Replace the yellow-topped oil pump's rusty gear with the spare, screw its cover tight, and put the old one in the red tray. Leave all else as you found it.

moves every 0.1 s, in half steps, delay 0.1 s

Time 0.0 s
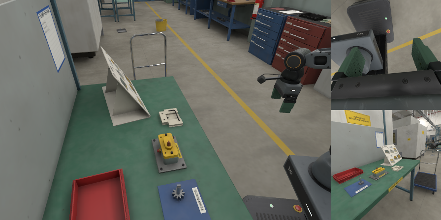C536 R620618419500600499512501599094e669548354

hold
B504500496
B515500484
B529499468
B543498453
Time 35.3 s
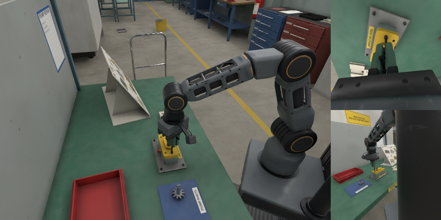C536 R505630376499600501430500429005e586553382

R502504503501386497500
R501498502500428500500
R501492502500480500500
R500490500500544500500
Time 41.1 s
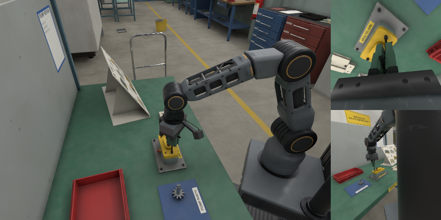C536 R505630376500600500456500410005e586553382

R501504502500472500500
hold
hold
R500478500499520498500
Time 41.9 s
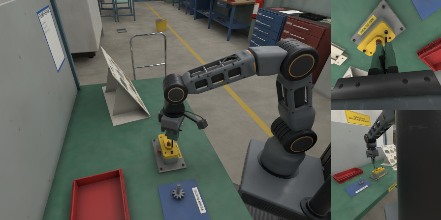C536 R506622377500600500457500410005e588553382

R495494515500608500500
R496500517500608500500
R495500518500610500500
R495500518500610500500
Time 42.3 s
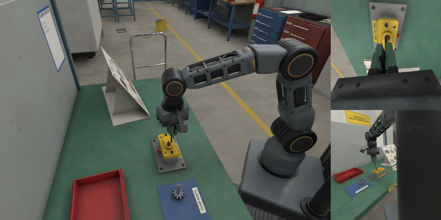C536 R505620380500600500405500468005e588553383

R494500516498610501500
R495498518498610501500
R495498518500608500500
R495500518500610500500
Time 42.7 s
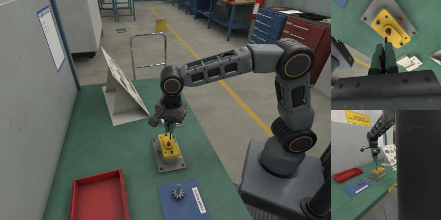C536 R503619383500600500412500548005e587553384

R495500518500612500500
R497498518498610501500
R497498518498610501500
R497498518500610500500
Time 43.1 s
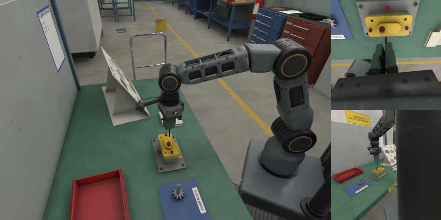C536 R502619387500600500475500597005e586554385

R496500519500610500500
R496500519500610500500
R497500518498610501500
R497500518498610501500
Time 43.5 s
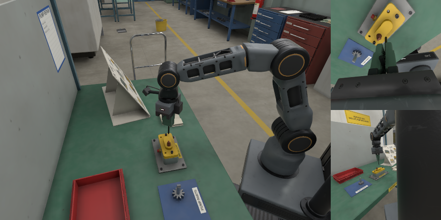C536 R502619391500600500555500584005e585554386

R497498518500610500500
R499498517500608500500
R499498517500610500500
R499500517498610501500
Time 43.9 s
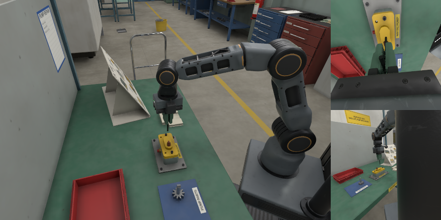C536 R501619395500600500598500517005e584554387

R496502517499610503500
R498506515501612502500
R498512515500608500500
R499518513500596500500
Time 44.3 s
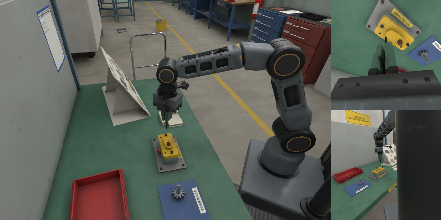C536 R501619399500600500579501439005e584555388

R498518511500582500500
R498514508500562500500
R499510506498540501500
R499506503498522501500
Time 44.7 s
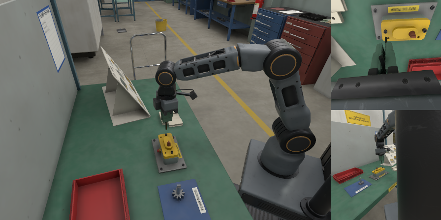C536 R500623401500600500530500404005e582555389

R501502502
hold
hold
hold
R499512498
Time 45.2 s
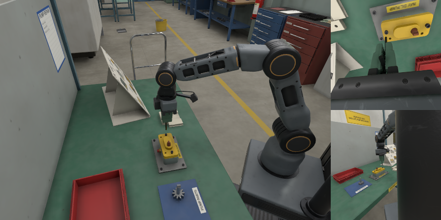C536 R500624402500600500520500402005e582555389

R499524498
R499528498
R500522500
R500520500
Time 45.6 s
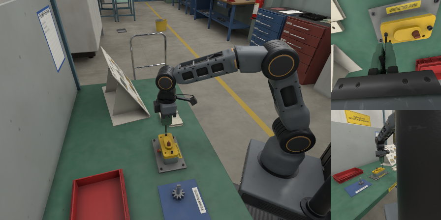C536 R500628401500600500520500402005e581556389

R500520500
R500512500
hold
hold
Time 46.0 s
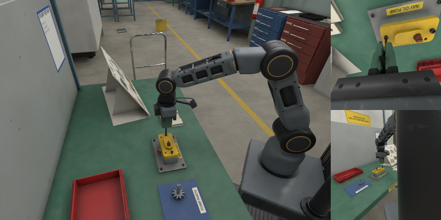C536 R500631401499600500520500402005e581556389

R500506500502452499500
R498504501502402499500
R498504501501382497500
R498504501501380497500
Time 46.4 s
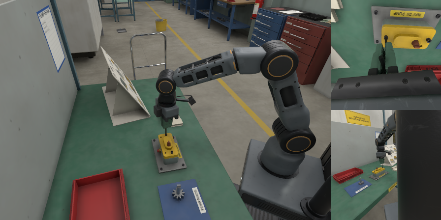C536 R500631401500600500552501415005e581556389

R498504501500382500500
R498504501500380500500
R498504501500380500500
R497504499502380499500
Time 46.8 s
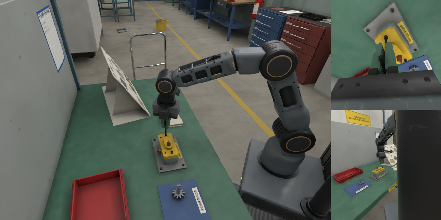C536 R500630402500600500599500486005e580556389

R499504498502378499500
R499504498502380499500
R499504498500378500500
R499504498501378497500
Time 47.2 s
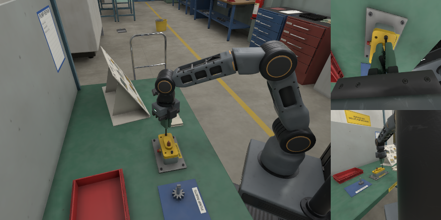C536 R499630402500600501574500567005e580556389

R499504498501382497500
R501504497502382499500
R502504499500380500500
R502504499500380500500
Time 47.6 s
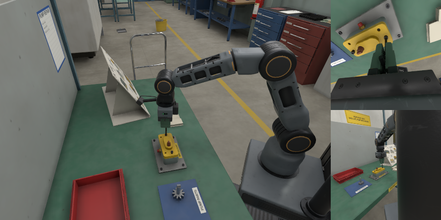C536 R499630401500600501495499600005e580557389

R502504499501382497500
R502504499502378499500
R502504499502378499500
R502504499502380499500
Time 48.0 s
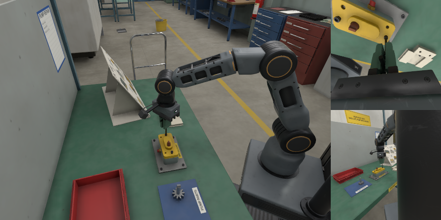C536 R499630401500600501420499560005e580556389

R503504501501382497500
R503504501499380498500
R503504501499380498500
R501504502502382499500
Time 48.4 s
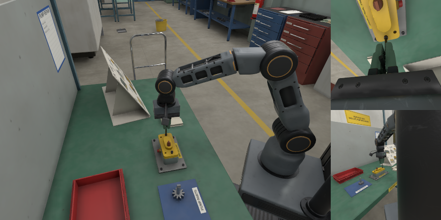C536 R500630401500600500403500475005e580556389

R501504502502382499500
R501502502502388499500
R501496502500428500500
R500490500500480500500
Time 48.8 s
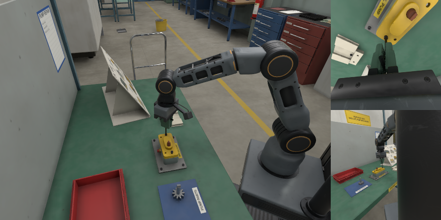C536 R500630401500600501455500411005e581556389

R500490500500544500500
R500494500500592500500
R499500498498614501500
R499500498498618501500
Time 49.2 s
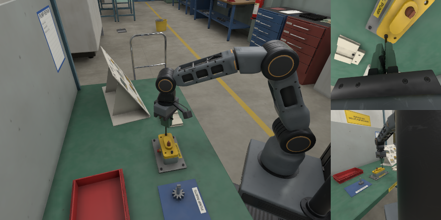C536 R500629401500600501436500423005e581556389

R499500498500618500500
R498500501500618500500
R498500501498620501500
R498500501498620501500
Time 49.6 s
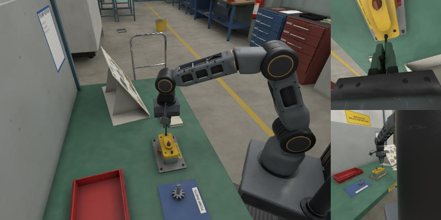C536 R500629401500600501400500500005e581556389

R498500501500618500500
R500500500500616500500
R500498500498616501500
R499498503498620501500
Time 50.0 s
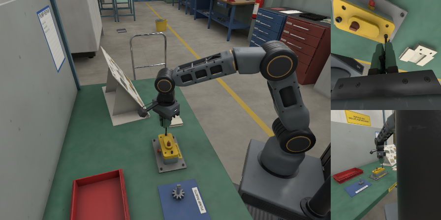C536 R500629401500600501437500578005e580556389

R499500503498620501500
R499500503498618501500
R501500502500618500500
R501500502500618500500
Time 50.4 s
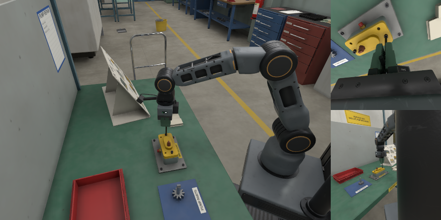C536 R499629401500600500520500598005e580556389

R500500500498620501500
R501498502498620501500
R501498502500620500500
R502500499500620500500
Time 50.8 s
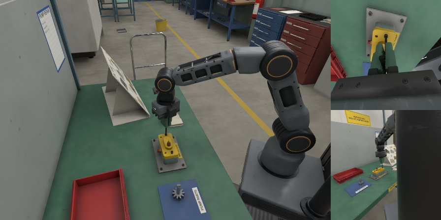C536 R500629402500600500589500546005e580556389

R502500499498618501500
R503500501499620503500
R503500501500620500500
R502502499500612500500
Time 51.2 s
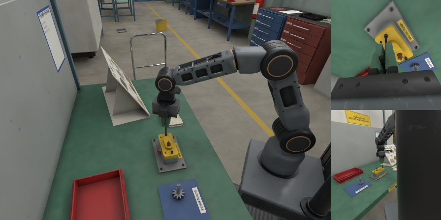C536 R500629402500600500592500461005e581556389

R499510498500570500500
R500516500
R500512500
R500506500500500500500
